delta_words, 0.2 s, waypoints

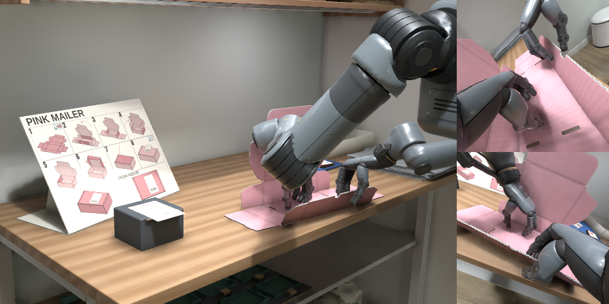R 317 447 1395, -30 95 -10, -63 -12 77, 22, tips 17 17 124, 24 55 125, 6 55 125, -13 54 122. L 191 473 1422, -1 100 1, -72 0 -69, 46, tips 16 -16 123, 26 -78 124, 6 -79 124, -15 -79 121. Base. Camera 1292, 0 23 97, 100 -1 0

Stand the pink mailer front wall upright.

R left 2 down 1 away 2 tipaway 0 close 8t501512499i499496498m500498499r501498500 L left 2 down 15 near 4 tipnear 1 ccw 1 open 6t505504501i500497501m500499501r500501500 B500500500
